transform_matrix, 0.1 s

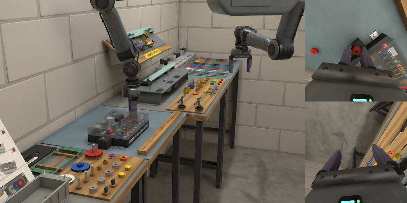R 504 -218 176, 0 0 -100, 0 100 0, 94. L 258 427 57, 1 0 -100, -100 -9 -1, 30. Base. Camera -1393 677 610, 94 -20 -29, -21 -98 0
right matrix: -1.000 0.000 0.000 0.504 0.000 1.000 0.000 -0.218 0.000 0.000 -1.000 0.176; gripper: 0.094
left matrix: 0.086 -0.996 0.009 0.258 -0.996 -0.086 -0.003 0.427 0.004 -0.008 -1.000 0.057; gripper: 0.030
base: 0.000 0.000 0.000

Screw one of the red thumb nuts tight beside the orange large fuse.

right matrix: -1.000 0.000 0.000 0.504 0.000 1.000 0.000 -0.218 0.000 0.000 -1.000 0.175
left matrix: 0.521 -0.853 0.009 0.258 -0.853 -0.521 0.001 0.427 0.004 -0.008 -1.000 0.058
